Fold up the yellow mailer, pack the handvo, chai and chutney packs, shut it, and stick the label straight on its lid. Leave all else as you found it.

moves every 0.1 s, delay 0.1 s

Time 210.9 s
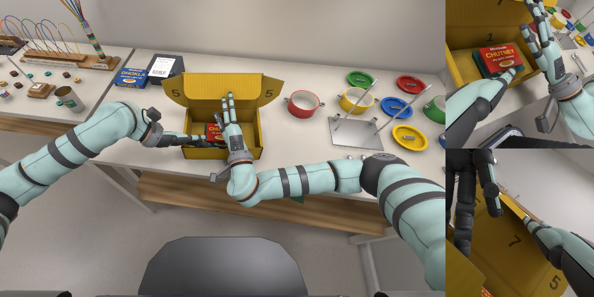C557 R505610344487549586492413549025t547587563i522619581m504631583e585590295 L486609312566539436465441428024t547413562i522381584m504371586e392588274 E500552

Ri500498503 Li500498497
Rm499497503 Li500500499
Rm499496505
R503499495i500500501m499495505 L499491501i501500500
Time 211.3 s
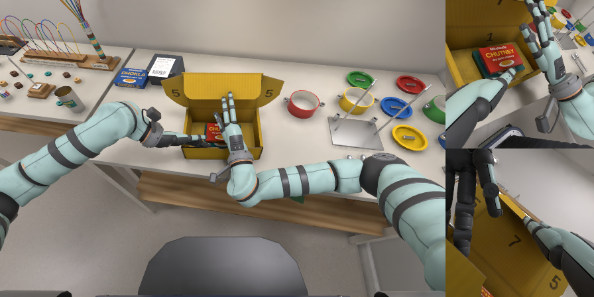C557 R505610344487549586492413549025t547587563i522619581m504631583e585590295 L486609312566539436465441428024t547413562i522382585m504371586e392588274 E500552

R507499487i500499501 L496479503i500498497
R508497481498500503500i500500501m500495505 L494474502502496498500
R507496478497499508500e510505490 L493475501505490494500
R506494479496497512500i500501500m500499501 L490479501506487492500
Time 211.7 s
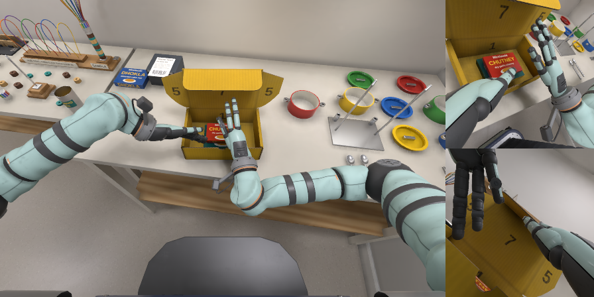C557 R507609337485551585495414551023t547587563i522619582m503627587e588592292 L483601313570539440467443425023t547413562i522382585m504371586e390584274 E500552

R507494480494497515500i500501499m500502499 L486483502506486491500
R509495484494496516500m500502498 L484486504506486491500
R513495490494496516500i500501499m500502498 L483489505506486491500e492510470
R515495494494496517500 L483491507507486491500
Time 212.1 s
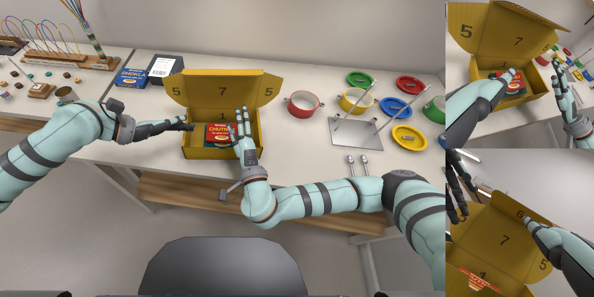C557 R511607330466553578513421559024t547587563i522620582m503628586e597593286 L476593317587533463479456412023t547413562i522382585m504371586e383586260 E500552

R515495497494496517500 L483492507507486491500
R515494499494496516500 L483492507506486492500
R515494499494497516500e521496483 L483492509506486492500
R516494499494497516500e521499478 L485493511507486491500
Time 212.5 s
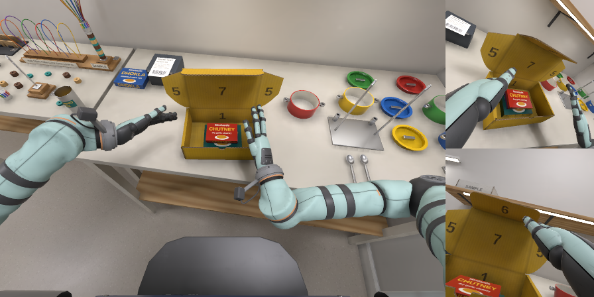C557 R516605329451550571526430567025t547587563i522621581m503629586e604591282 L470590320595525483492466406023t547413562i522382585m504371586e382589250 E500552

R517493500494496516500e522497478 L486493514507486491500
R517493501494496516500e521495479 L488494517506486491500
R518493501495496517500e519494479 L490496520506486491500
R518491503495496517500e518493480 L492497523507486492500
